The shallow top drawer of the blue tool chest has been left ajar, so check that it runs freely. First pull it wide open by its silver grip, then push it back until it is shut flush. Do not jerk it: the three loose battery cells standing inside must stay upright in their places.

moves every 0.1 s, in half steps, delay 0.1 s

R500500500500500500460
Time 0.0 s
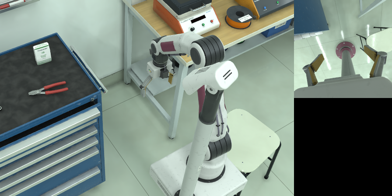C552 R528873560500600500583500556144

R490500494
R474498486499500502500
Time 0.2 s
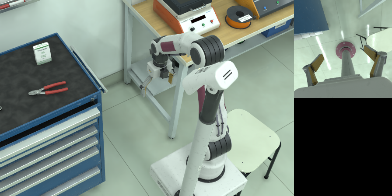C552 R528873560500600500583500556144

R445496471496500507500
R416494458495500512500
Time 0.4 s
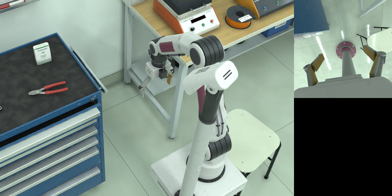C552 R524873558499600499583501556122

R394492446493500514500
R382490441492500517500
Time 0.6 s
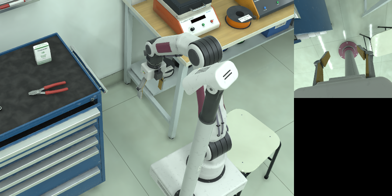C552 R515872554495600498583505556104

R378490440492500517500
R378492438490500517500
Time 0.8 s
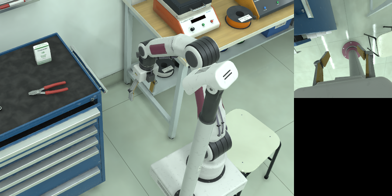C552 R505871548490599496583510555104

R378492438492500517500
R378492438490500517500
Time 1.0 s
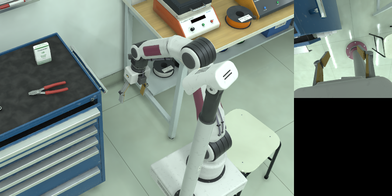C552 R494870543486599493582515555104

R378490438493500519500
R378490438491498519500
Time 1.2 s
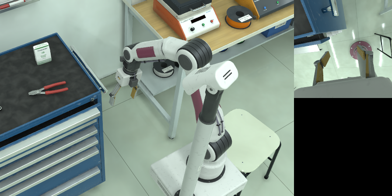C552 R483870538482598491581520555104

R379490437491498519500
R380490441490500517500
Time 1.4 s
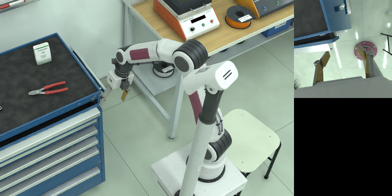C552 R473869533476597489580526555104

R397492447492500515500
R419494460495500512500
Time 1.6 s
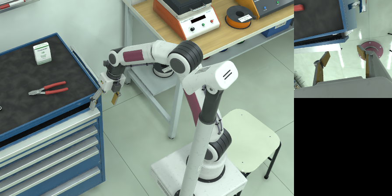C552 R463868528473595487579530554104

R450496476496500509500
R475498490
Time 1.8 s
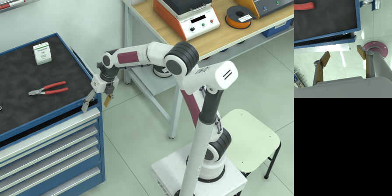C552 R457867525470594486578533554104

hold
hold
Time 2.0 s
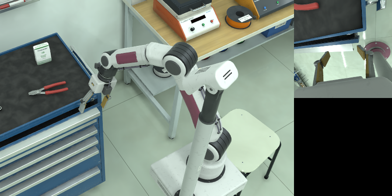C552 R456867525469594485577534554104

hold
R495516497
R488532495
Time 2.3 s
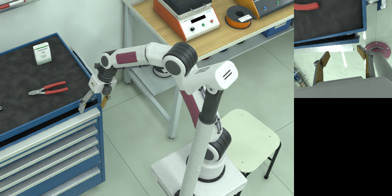C552 R456867525469594485577534554104

R483546492
R481546493
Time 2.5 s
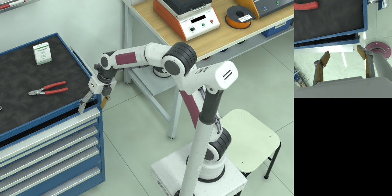C552 R455871524469594485577534553104

R486538493
R491528496
